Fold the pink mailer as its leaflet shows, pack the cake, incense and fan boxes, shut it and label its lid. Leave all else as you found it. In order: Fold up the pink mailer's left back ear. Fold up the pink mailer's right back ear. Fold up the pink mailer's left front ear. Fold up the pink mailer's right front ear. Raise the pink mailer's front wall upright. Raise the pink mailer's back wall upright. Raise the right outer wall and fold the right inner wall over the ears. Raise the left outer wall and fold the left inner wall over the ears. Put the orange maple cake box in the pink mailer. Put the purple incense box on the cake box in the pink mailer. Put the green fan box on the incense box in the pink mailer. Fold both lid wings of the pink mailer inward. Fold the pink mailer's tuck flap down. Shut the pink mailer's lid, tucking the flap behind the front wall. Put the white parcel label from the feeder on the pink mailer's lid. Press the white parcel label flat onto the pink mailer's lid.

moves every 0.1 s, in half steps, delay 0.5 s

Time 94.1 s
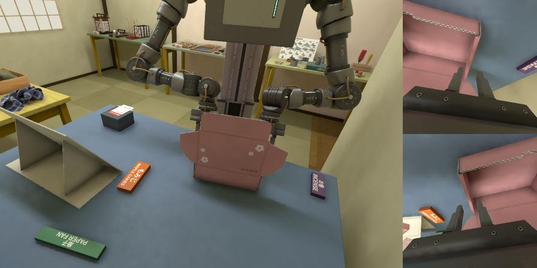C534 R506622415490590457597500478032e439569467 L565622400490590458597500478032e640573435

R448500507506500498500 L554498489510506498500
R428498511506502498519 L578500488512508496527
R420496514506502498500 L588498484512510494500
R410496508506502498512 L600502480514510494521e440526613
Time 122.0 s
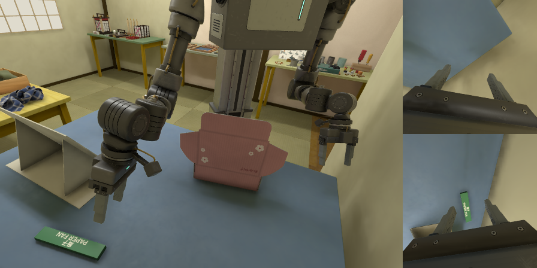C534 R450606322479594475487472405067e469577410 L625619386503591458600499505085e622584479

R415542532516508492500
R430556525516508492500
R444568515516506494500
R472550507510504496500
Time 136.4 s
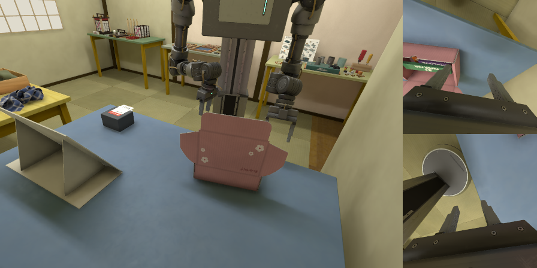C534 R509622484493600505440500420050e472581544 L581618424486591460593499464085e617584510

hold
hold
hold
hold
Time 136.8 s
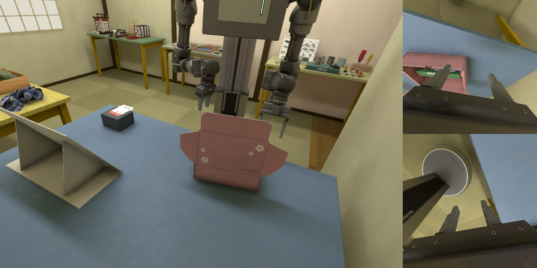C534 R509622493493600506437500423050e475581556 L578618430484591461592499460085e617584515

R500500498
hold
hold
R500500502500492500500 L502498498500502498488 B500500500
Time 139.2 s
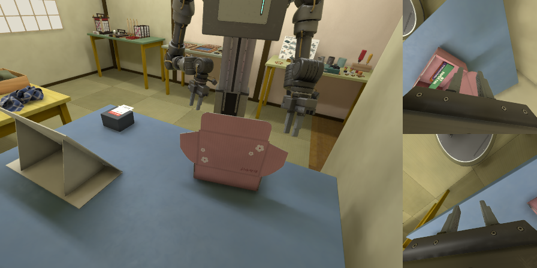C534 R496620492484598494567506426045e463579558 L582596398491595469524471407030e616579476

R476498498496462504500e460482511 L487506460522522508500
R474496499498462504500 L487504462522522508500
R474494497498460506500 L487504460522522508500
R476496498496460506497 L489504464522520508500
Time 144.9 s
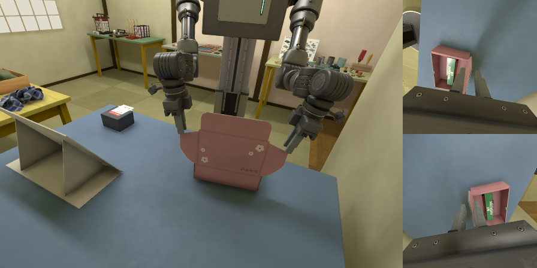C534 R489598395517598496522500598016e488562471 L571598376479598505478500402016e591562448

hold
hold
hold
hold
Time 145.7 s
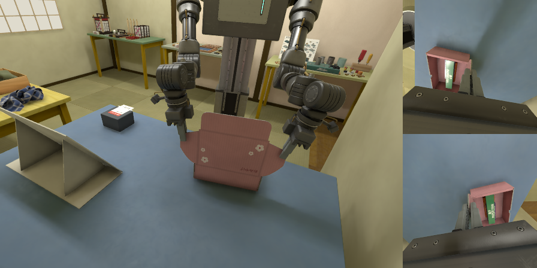C534 R490604395517598497522499597002e489562472 L570604376479598505477500403002e590562449

R506500518500538500500 L502500518500462500500
R506500518500540500500 L500500520500460500500
R508500516500540500500 L498500518500460500500
R508500516500540500500 L498500518500460500500
R510502518498540500500 L498500520498460502500
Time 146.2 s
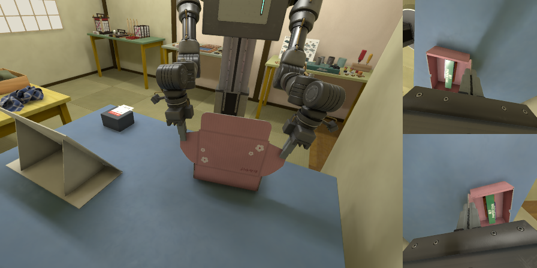C534 R490604395517598496526499597002e489563472 L570604377479598504481500402002e590563450

R512502520496540500500e488516524 L496502522496460502500e517520528
R514502520494542500500 L496502524494460502500
R514502520494542500500 L494502524494460504500
R516504520494540500500 L494502524494460504500
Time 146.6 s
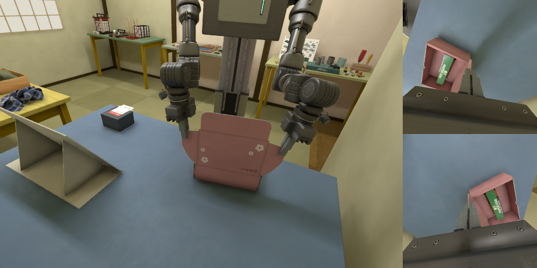C534 R491604398515598492550500587002e489566477 L570604380479598498507500400002e591567455

R516504518492540498500 L492504524494460504500
R516504518492538498500 L492504524494460504500
R516504516492540498500 L490504522494460506500
R518504514492540498500 L490504520494460506500
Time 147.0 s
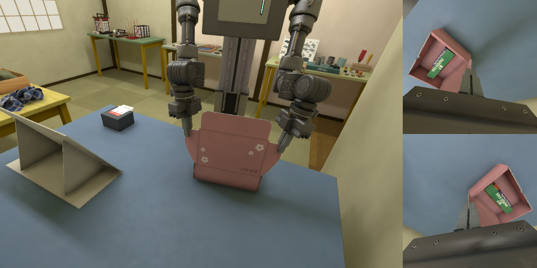C534 R494604402512598485572502570002e487570482 L570604384479597490534498406002e594571461

R518504514492540496500 L488504518494462506500
R518506512492540496500 L488506520494462506500
R518504512492538496500 L488506518494462508500
R518504510492538496500 L486506518494460508500
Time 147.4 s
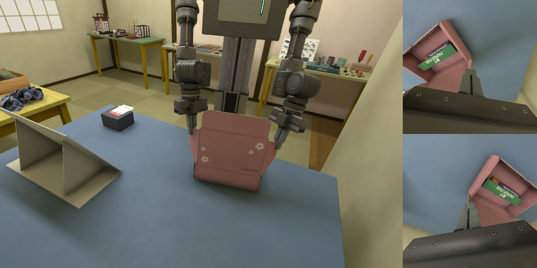C534 R497605405507597477588505547002e484573487 L569605389481596480558495419002e598575467

R520504508492540494500 L486504514496460508500
R518504504492540494500 L484504512496460508500
R520504502494540494500 L486504510496460508500
R518504502492538494500 L484504508496462508500
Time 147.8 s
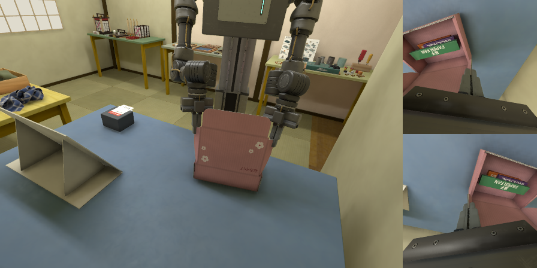C534 R501606408501596471598505521002e481574490 L566606393484594471578494438002e602577472

R518504504490536494500 L486504508494466510500
R512512510482522498500 L490512516484480510500
R508520520472506505500 L498518522474494509500
R505526528466498507500e487534568 L505524528466500509500
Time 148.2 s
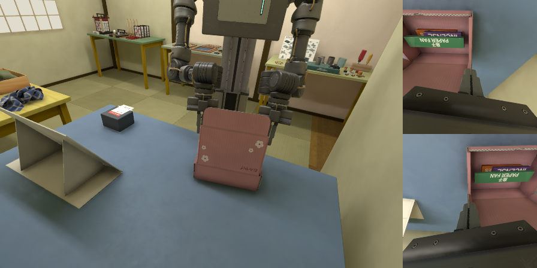C534 R504607410495594466600503494002e477573489 L564607396488592464592497461002e607578472

R505528530464498509500e498536580 L509528530464500507500e443532681
R505530526464498509500e512536590 L509530526464500507500e471516661
R506532522464500509500 L508530522464500509500e504504624
R506534518462500509500 L508534516464500509500
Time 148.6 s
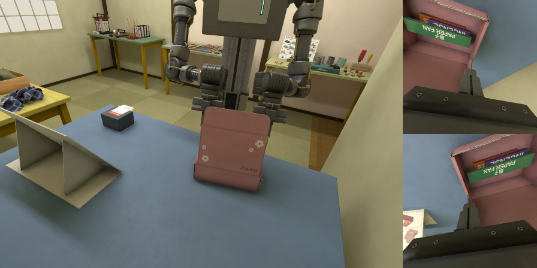C534 R508608410490591461596499472002e476572487 L561608398491590456598501483002e610578471

R504532516464500507512 L506532516466500509500
R502522510476500504500 L502520512478500506500
R500510506 L500508506490500502500
hold
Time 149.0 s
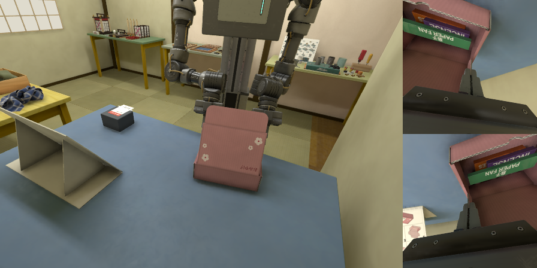C534 R508613415486579440596497473002e475578501 L562613403487576437598502482002e602584502

R500502498498500500500 L500502498500500500500
R496504494488496506500
R494506494476492514500
R494510492468494515500
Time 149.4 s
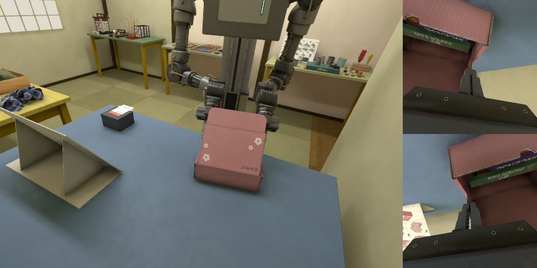C534 R509619418482563425597496474013e474582513 L563619406483560422598503482002e608584516

R496512490466496511500
R498512486466500509500
R498512486466500509500
R498510486466500507500 L500500500
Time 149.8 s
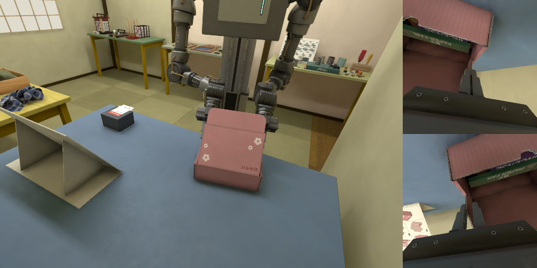C534 R509619418482560422597496475014e474582513 L563619406484560422598503482002e608584516

R498510488468498507500
R498506494478500504500
R500502498490500502500
hold
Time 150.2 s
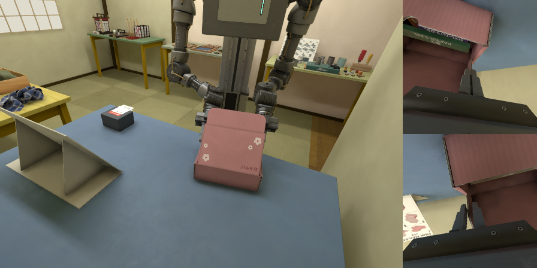C534 R508622416480540411597500478014e475583515 L563619406484560422598503482002e608584516

R500500500500500500486
hold
hold
hold
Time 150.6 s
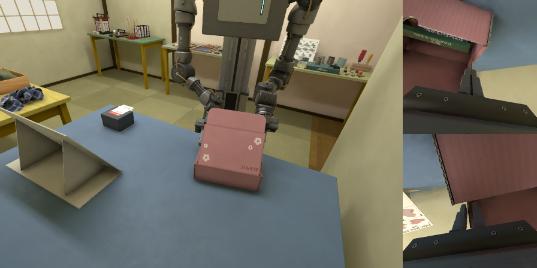C534 R508624414479520404598500478014e481583515 L563619406484560422598503482002e608584516

hold
hold
R500500500
hold
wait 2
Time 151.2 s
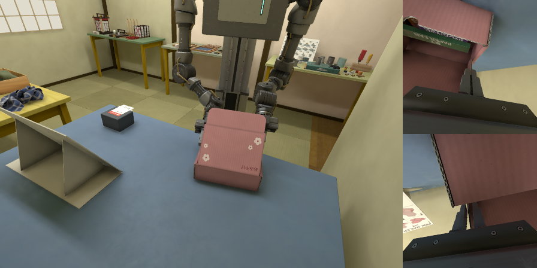C534 R508624413478519404598499478013e481583515 L563619406484560422598503482002e608584516

L500500500498500502512
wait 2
L500500500500500500500
R500500500500500500500 L502490508
L504472524
L507458538
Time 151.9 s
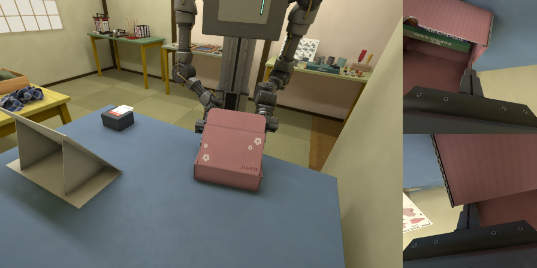C534 R508624414479519404598500478002e481583515 L563619406483560422598503482002e608584516

L509452542
L509454538498506496500
L507458532494516486500
L505462530490526476500
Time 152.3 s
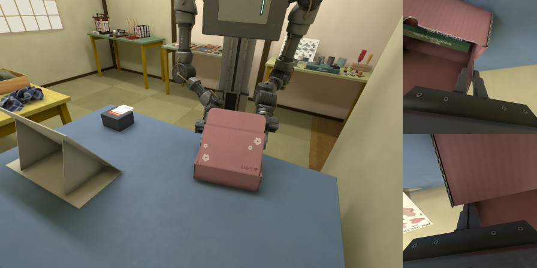C534 R508624413478519404598500478002e481583515 L563619406483560421598503482014e608584517

L505464528489530474500
L505466530489530474500
L505464530489530474500
L503464530487530474500
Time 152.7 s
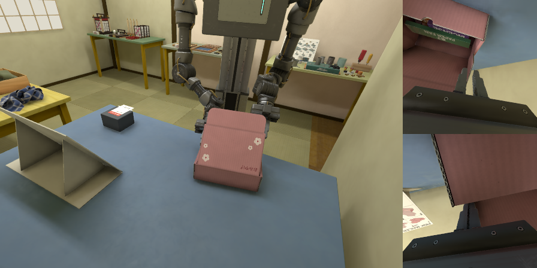C534 R508624414478519404598500478002e481583515 L565610414483559421598503480014e609583524

L503464530487530474500
L500462524490528476500
L494458520489530474500
L486460508489530474505
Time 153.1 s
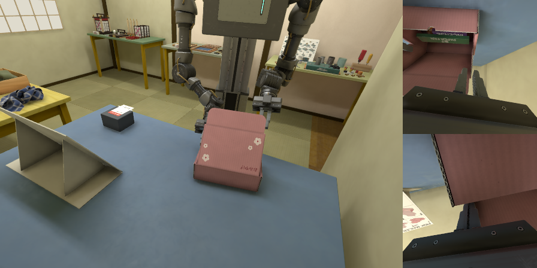C534 R508624414478519404598500478002e481583515 L566603420478557421592485463014e616582528

L478462498487530474500
L474464487489528474510
L470468481489528474500
L470470477489530474506
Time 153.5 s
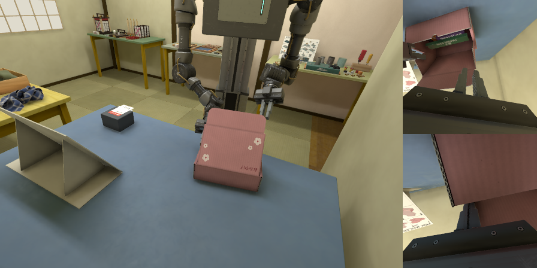C534 R508624414478519404598500478002e481583515 L567595426471556422578466447014e622581530

L468472477489530474500
L470474477490530476507
L470472477490530476500
L470474477489530474506
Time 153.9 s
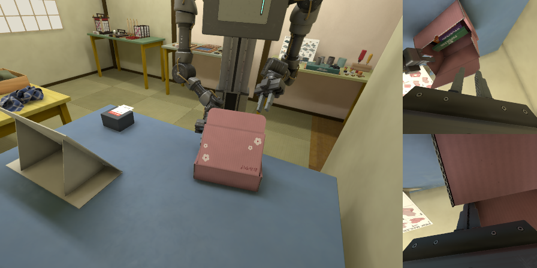C534 R508624414478519404598500478002e481583515 L563588426466555424559450437025e620582528

L468474477489530474500
L468480477489528474506
L466484477490528476500e548498407
L466492477490526478505e592488382
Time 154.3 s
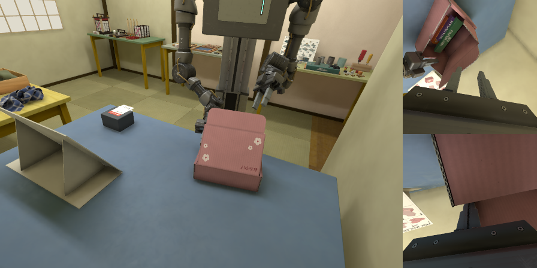C534 R508624414478519404598500478002e481583515 L557582422460557428535437431038e614584519

L476508476492522480500e584484396
L478518478494518486500e529490443
L472524483498512492500e503496470
L470528485
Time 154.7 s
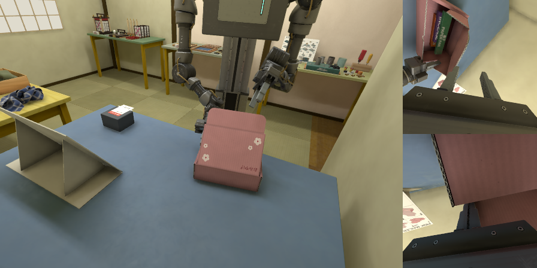C534 R508624414478519404598500478002e481583515 L551577417456559432509427432050e611585508

L480532494
L494532504
L502524512500498498500
L502520518502496496500
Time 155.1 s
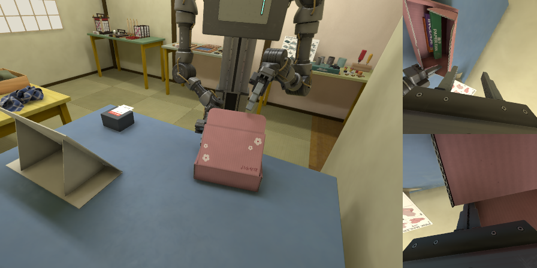C534 R508624413478519404598500478002e481583515 L546578412455561435489423437055e623582490

L502528522506492492500
L504538522508490490500
L504554516510490488500
L504566506512490486500
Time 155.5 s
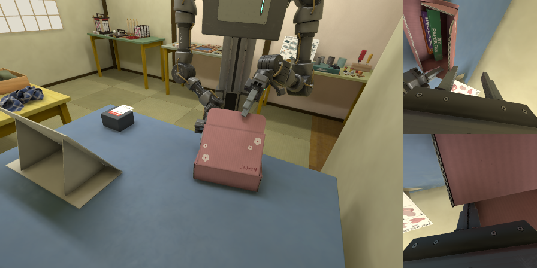C534 R507624413478519404598500478002e481583515 L542584410454561436486424437055e625582487

L500570488512488486500
L495564474510488486497
L493556466506490488500
L491542462502490490493
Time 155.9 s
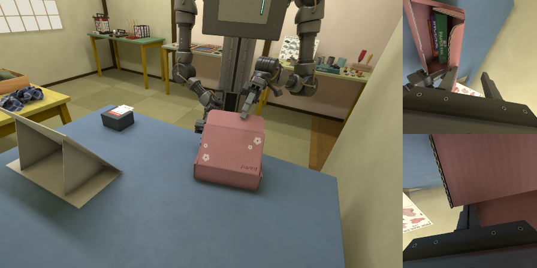C534 R508624414479518404598499478002e481583515 L542588414459564436486426435054e626580482

L491532466500494494500
L493524470
L496518482
hold
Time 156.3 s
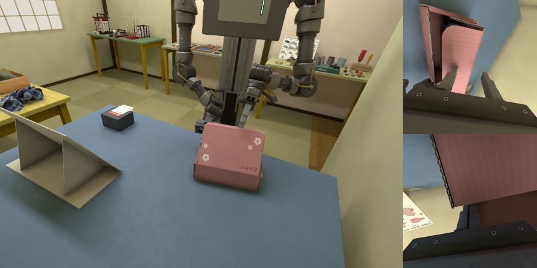C534 R508624414478518404598500478002e481583515 L542600413470572438484432429054e621580478

hold
hold
L496504492500506500487
R504500504498496496512 L496508490502510500500
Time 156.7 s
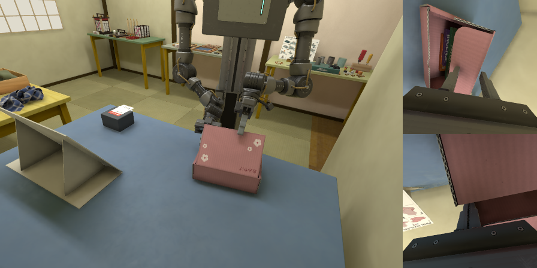C534 R507624413477519405597501476002e482583514 L541607406476574437483433427047e616580478

L498508492502508500500
hold
hold
hold
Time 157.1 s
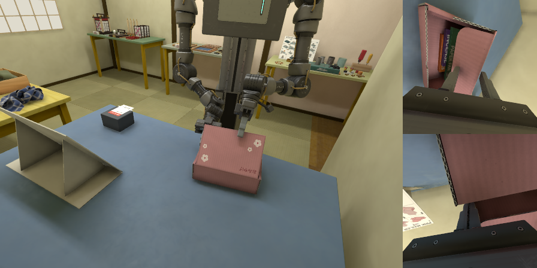C534 R507624413477519405597501476002e482583514 L541608405476574437483433427047e615580479

R502502506
R504502518
R507498536
R507496532
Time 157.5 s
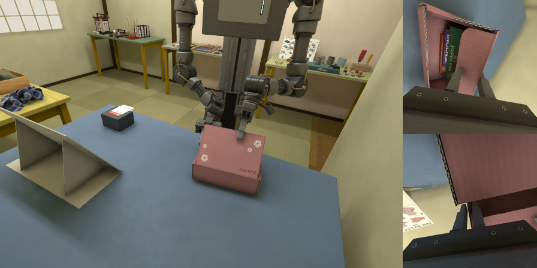C534 R508624413477519405597500477014e482583515 L540609404473575440480434427034e614581482

hold
hold
hold
R502498510 L500502498
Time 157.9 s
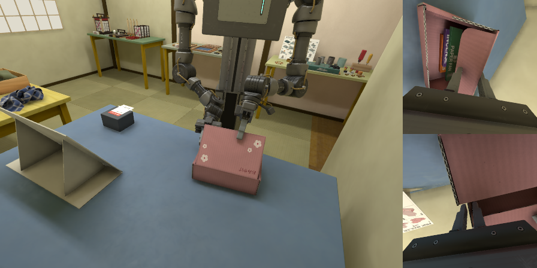C534 R508624415478519404598499478014e481583516 L540609404473575440480434427034e614581482

R505496526 L500504498498500500500
R509494546502500502500 L502512506488500502500
R509492556504500502510 L504520516478500506500
R499494560514496500500 L506526522474500509500
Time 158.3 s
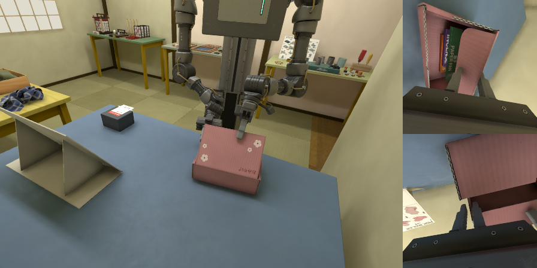C534 R509623419479519404598499478014e481583519 L540609404473575440480434427034e614581482

R481498558528494497520 L506528520474500509500
R471500557536490495500 L506530518474500507500
R469500555538490495511 L502530516474500507500
R469500557540490497500 L502532516476500506500
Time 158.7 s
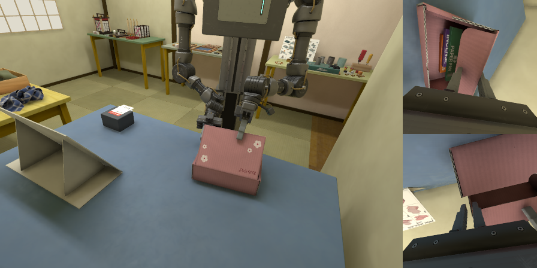C534 R510623423478519404598500478014e480584522 L540609404473573438480433429034e615581483

R471498555540490497510 L504532514478500506500
R471498557538490497500 L506528512488502502500
R471498559538490497510 L504524512500500498500
R471498559540490497500 L502514506
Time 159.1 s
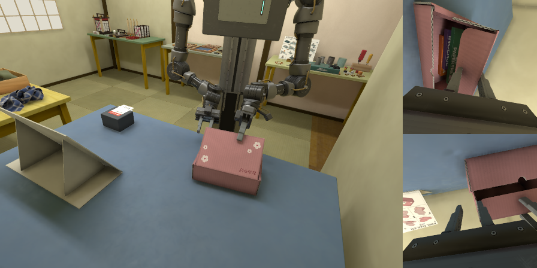C534 R508622435482535408598502482034e470584531 L541615408469560426484420442034e621583489

R471496559540490495510 L500508504
R471498559540490495500
R471498559538490497510
R477498548532492497500
